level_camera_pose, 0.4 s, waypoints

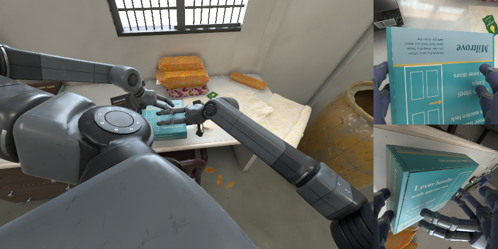R -57 533 479, -74 58 33, -66 -57 -48, 151, tips 22 -89 175, 22 87 176, -22 87 176, -22 -90 175. L -157 556 546, 24 94 26, 96 -26 5, 151, tips 22 87 176, 22 -87 176, -22 -88 176, -22 88 176. Camera 1429, 0 77 64, 100 0 0
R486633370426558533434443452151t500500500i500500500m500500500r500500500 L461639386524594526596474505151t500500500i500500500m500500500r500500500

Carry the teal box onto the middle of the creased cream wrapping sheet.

R484632369424556532436442450140t499514504r500515505 L463638386525593526596473504141i500515505m500515505
